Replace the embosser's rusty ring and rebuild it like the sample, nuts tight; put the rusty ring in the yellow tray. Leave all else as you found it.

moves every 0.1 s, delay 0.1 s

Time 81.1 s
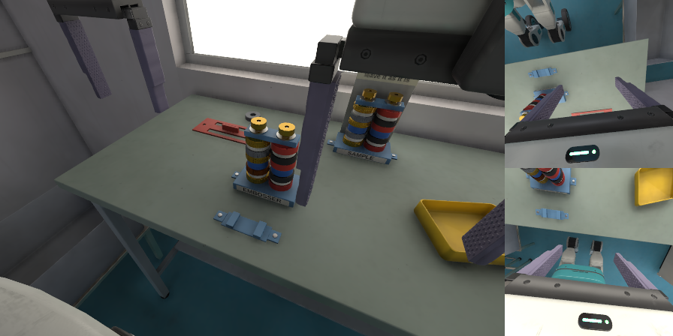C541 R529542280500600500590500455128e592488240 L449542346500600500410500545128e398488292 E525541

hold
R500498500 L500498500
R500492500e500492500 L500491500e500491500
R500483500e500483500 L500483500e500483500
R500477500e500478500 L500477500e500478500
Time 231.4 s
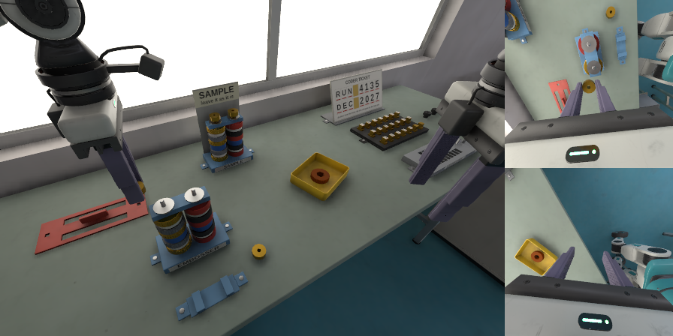C542 R575572310500600500483500401069e626512256 L451572318499600500541500409031e393499271 E496541

L520500498500485499500e546448485
L517500499501486500500e548453484
L512502500501488500500e539470489
L506503500500493500500e524484494
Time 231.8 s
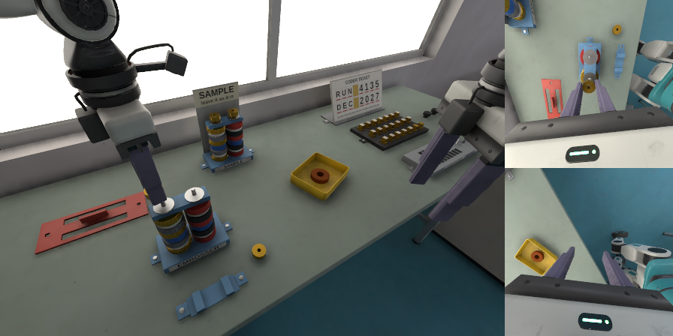C542 R575572310500600500483500401069e626512256 L459573317500600500560500420031e409481266 E496541

Le510494498
hold
L500500500
L500500500500500500500
L500502500
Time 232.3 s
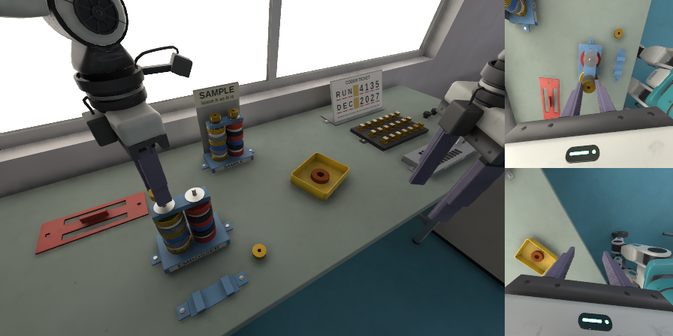C542 R575572310500600500483500401069e627512256 L460574317500600500564500423031e416477264 E496541

L500505500
L500508500
L500508500
L500506500
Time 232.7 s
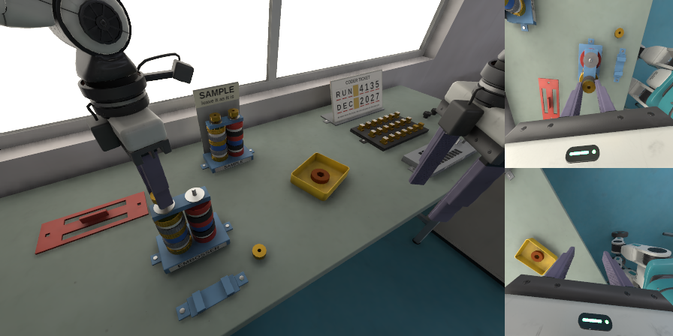C542 R575572310500600500483500401069e627512256 L460576317500600500564500423031e416478265 E496541

hold
hold
hold
L500502500
L500505500500504500500
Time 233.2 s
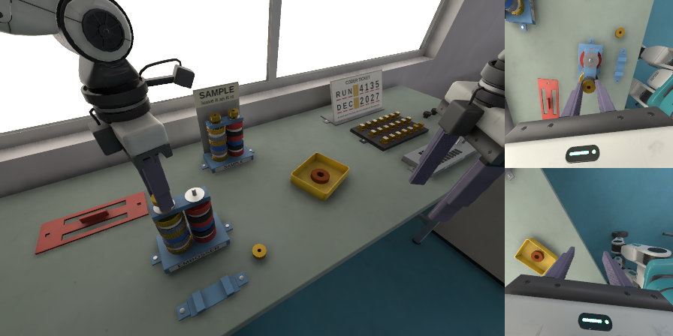C542 R575572310500600500483500401069e627512256 L460577317500600500564500423031e416478266 E496541

L501505499500524500500e480517510
L500502500500545500500e470526513
L501502500500555499500e470530514
L500502500500557499500
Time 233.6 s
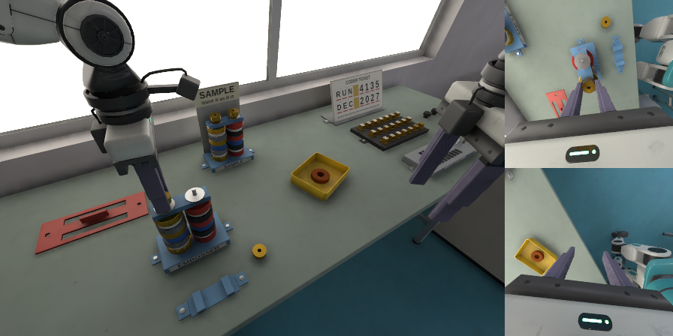C542 R575572310500600500483500401069e627512256 L460578317499600500524500403031e410484269 E496541

L500502500500557499500
L500502500500557500500
L500502500499558500500
L500502500499558500500e492515506
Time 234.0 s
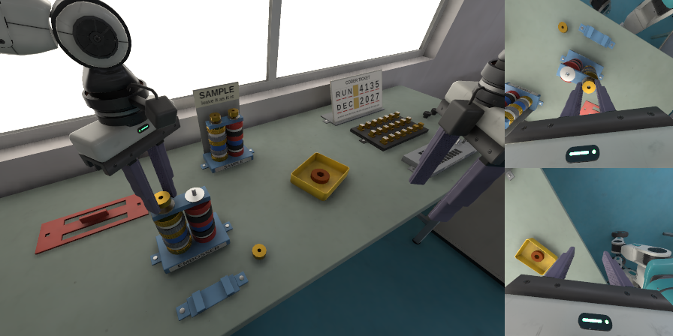C542 R575572310500600500483500401069e627512256 L460578317500600501443500418031e402493274 E496541

L500502500500557500500
L500502500500557500500e494513505
L500502500500558500500
L500502500500558500500e496512505
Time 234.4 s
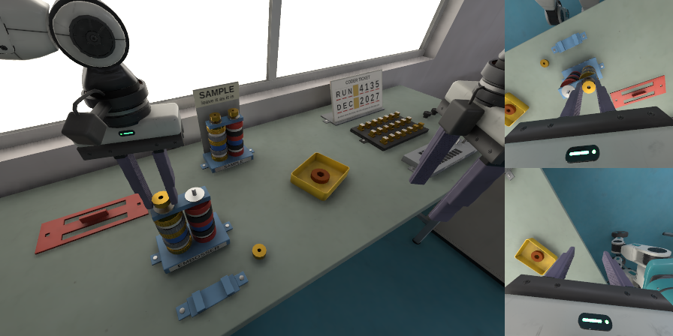C542 R575572310500600500483500401069e627512256 L460578317500600500401500489031e398499276 E496541

L500502500500558500500
L500502500500558500500
L500502500500557500500e498511505
L500502500500557500500
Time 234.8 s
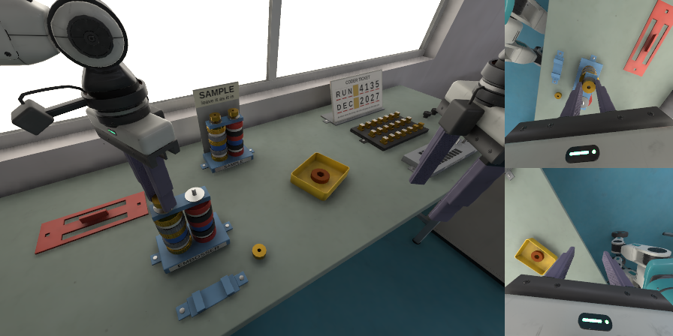C542 R575572310500600500483500401069e627512256 L460578317500600500426500568031e396505278 E496541

L500502500500558500500e498510504
L500502500500558500500
L500502500500558500500e499509504
L500502500500557500500
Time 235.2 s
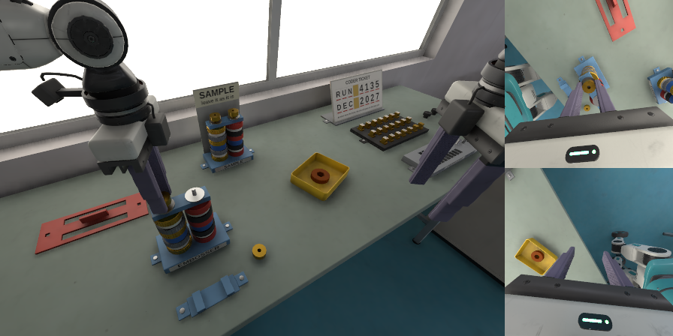C542 R575572310500600500483500401069e627512256 L460578317500600500503500600031e395509279 E496541

L500502500500557500500
L500502500500558500500e499509503
L500502500500558500500
L500502500500558500500e499508502
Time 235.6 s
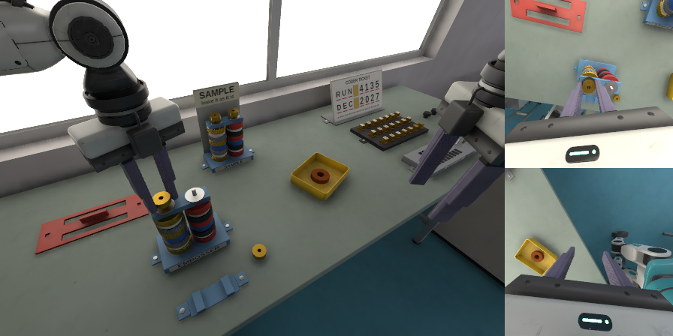C542 R575572310500600500483500401069e627512256 L460578317500600500584500555031e395514281 E496541

L500502500500557500500
L500502500500557500500
L500502500500558500500e499507502
L500502500500558500500
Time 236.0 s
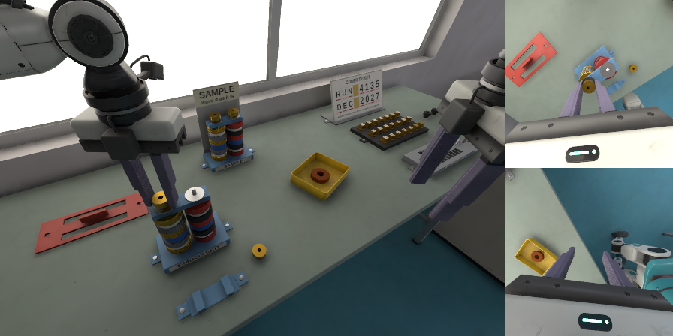C542 R575571310500600500483500401069e627512256 L460578317500600500599500484031e394517282 E496541

L500502500500558500500
L500502500500554500510e500506502
L500502500500534500508
hold
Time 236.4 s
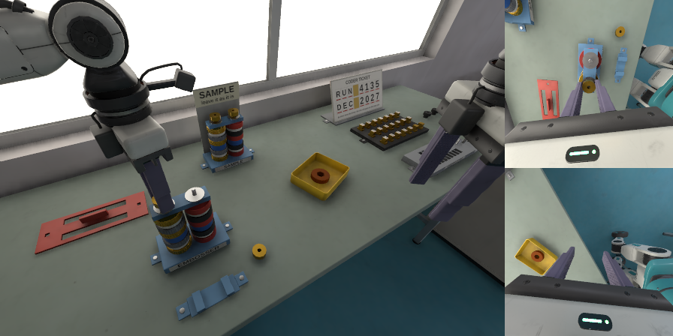C542 R575572310500600500483500401069e627512256 L460578317500600500558500418031e394519283 E496541

hold
L500500501500497500500
L500499500500477500500
L501500500500456500500
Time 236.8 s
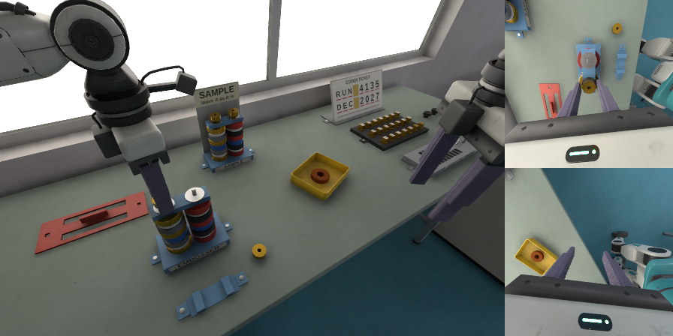C542 R575572310500600500483500401069e627512256 L460579317500600500559500419039e394520283 E496541

L501500500500446500500e499492497
L500500500500444500500
L499499500500444500500
L500500500500445500500e500492497
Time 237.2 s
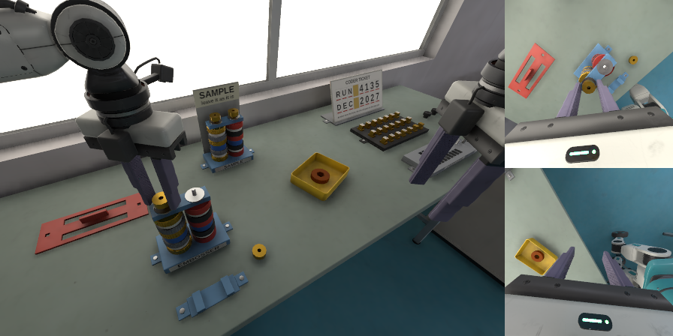C542 R575572310500600500483500401069e627512256 L460579317500600500599500486039e394517282 E496541

L500500500500445500500
L500500500500444500500e501490497
L500500500500444500500
L500500500500444501500
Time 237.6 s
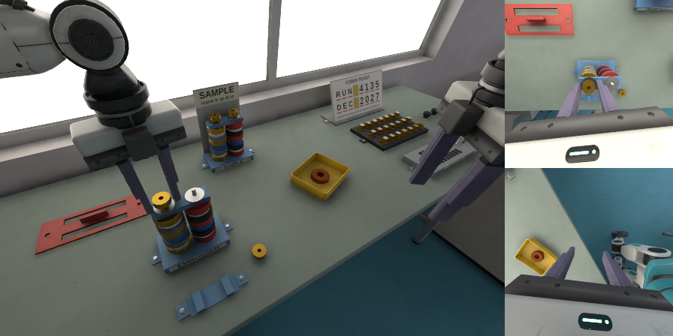C542 R575572310500600500483500401069e627512256 L460579317500600500576500564039e394514281 E496541

L500500500500444500500e502491497
L500499500500445500500
L500499500500445500500
L500500500500444500500e503490497
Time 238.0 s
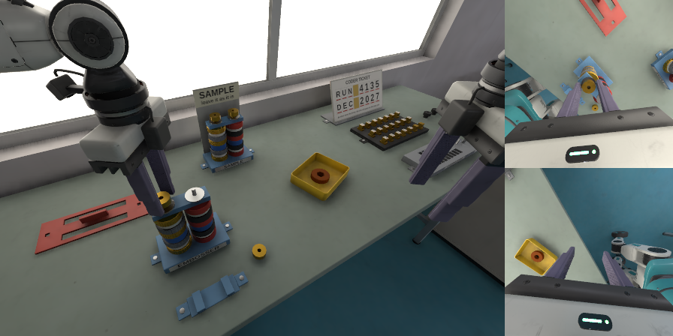C542 R575572310500600500483500401069e627512256 L460579317500600500504500600039e395510280 E496541

L500501500500444500500
L500500500500444500500e504489497
L500500500500444500500
L500500500500444500500e504489496
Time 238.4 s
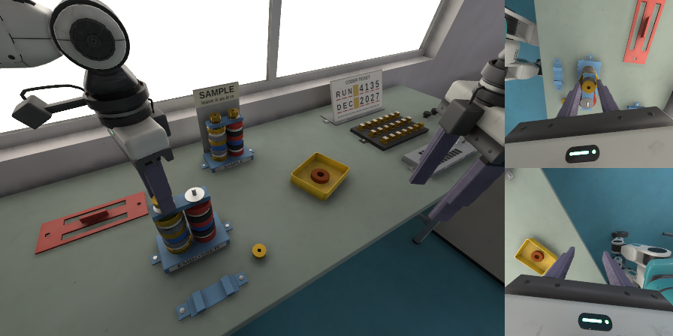C542 R575572310500600500483500401069e627512256 L460579317500600500428500569039e396506278 E496541

L500500500500445500500
L500499500500445500500e504488496
L500500500500444500500
L500500500500444499500e505487495
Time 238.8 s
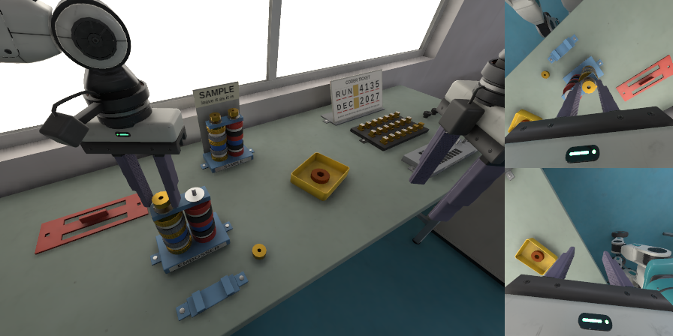C542 R575572310500600500483500401069e627512256 L460579318500600500400500493039e398501277 E496541

L500500500500444499500
L500499500500445500500
L500500500500445500500e509486495
L500500500500444500500
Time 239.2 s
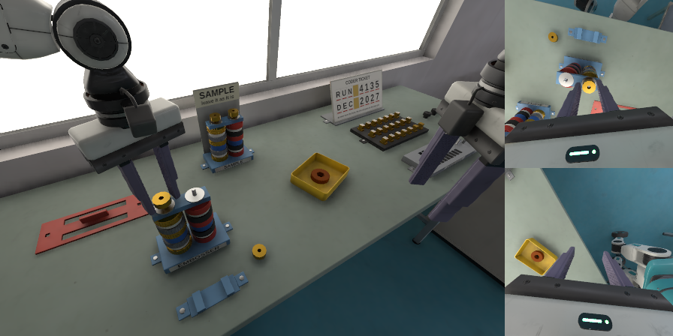C542 R575572310500600500483500401069e627512256 L460579317500600500438500421039e400496275 E496541

L500500500500444500500
L500500500500445500500e511485494
L500499500500445500500
L501499500500448500481e516481491
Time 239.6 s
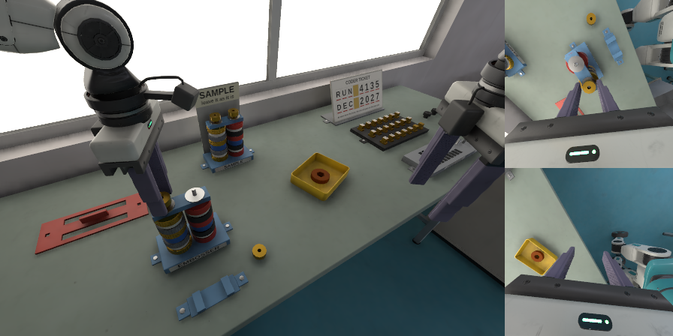C542 R575572310500600500483500401069e627512256 L460579317500600500517500401039e405490272 E496541

L500500500500467500500
hold
hold
hold
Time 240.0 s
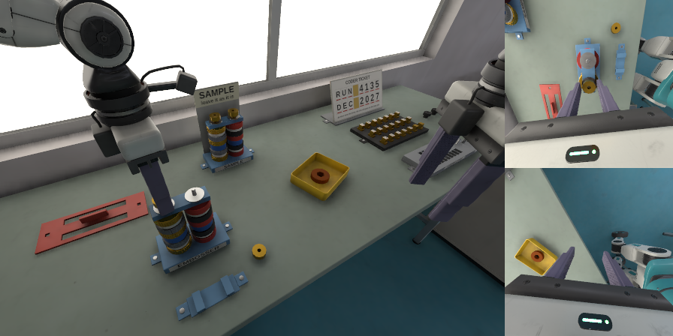C542 R575572310500600500483500401069e627512256 L460579317500600500554500416033e409485270 E496541

L500500500500500500500
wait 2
L500500500500523500500e496504501
L500500500500547500500
L500500500500555500500
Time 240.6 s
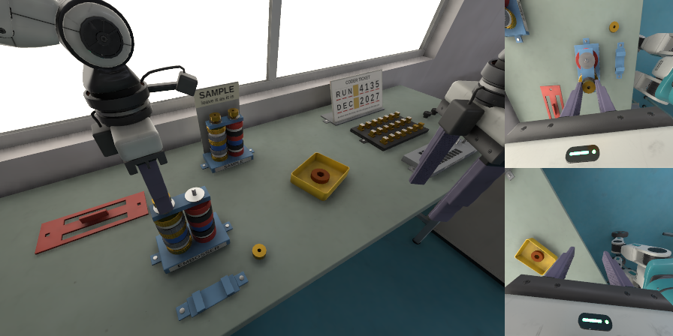C542 R575572310500600500483500401069e627512256 L460578317500600500533500406031e407487271 E496541

L500500500500555500500e487514506
L500500500500556499500
L500500501500556499500e490514505
L500500501500556500500
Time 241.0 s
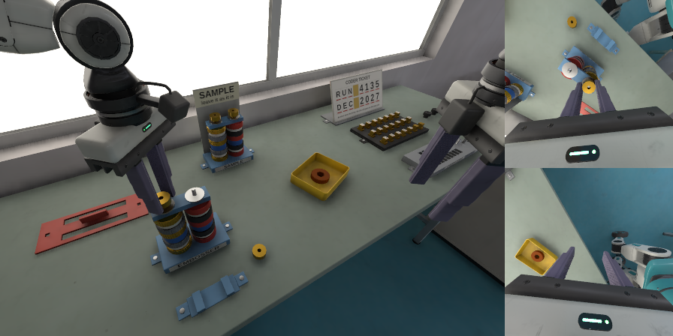C542 R575572310500600500483500401069e627512256 L460579317500600500461500408031e403492273 E496541

L500500501500556500500
L500500501500555500500e493512505
L500500501500555500500
L500500501500556500500e494511504
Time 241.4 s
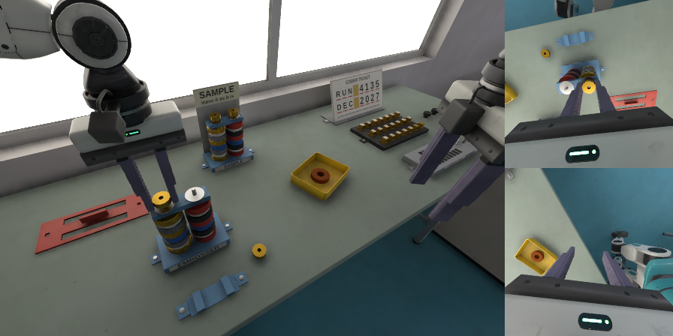C542 R575572310500600500483500401069e627512256 L460579317500600500403500477031e399499276 E496541

L500500501500556500500
L500500501500556500500e496511504
L500500501500556500500
L500500501500556500500e497510504
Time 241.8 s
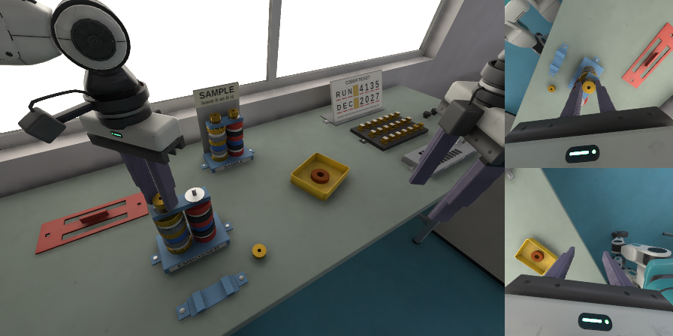C542 R575572310500600500483500401069e627512256 L460579317500600500412500548031e397503277 E496541

L501500501500555500500
L501500501500555500500
L501500501500556500500e498509503
L501500500500556500500
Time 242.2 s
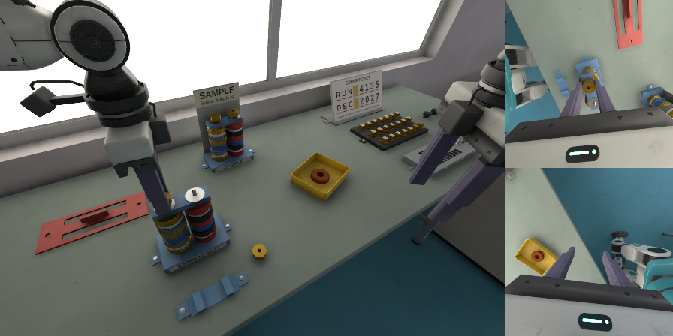C542 R575572310500600500483500401069e627512256 L460579317500600500477500597031e396508279 E496541

L501500500500556500500e498508502
L501500500500556500500
L501500500500556500500e499508503
L500500500500556500500
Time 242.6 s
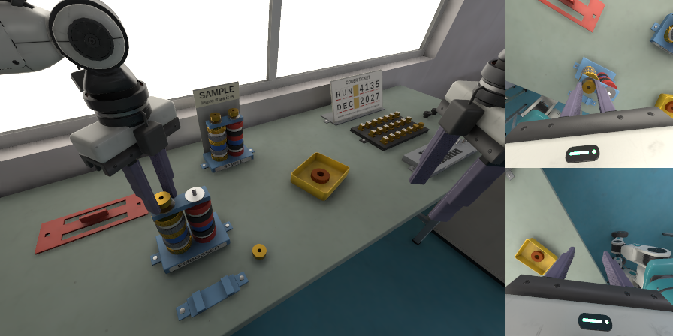C542 R575572310500600500483500401069e627512256 L460579317500600500557500582031e395512280 E496541

L500500500500556500500e500507503
L500500500500556500500
L500500500500556500500e500506502
L500500500500555500500
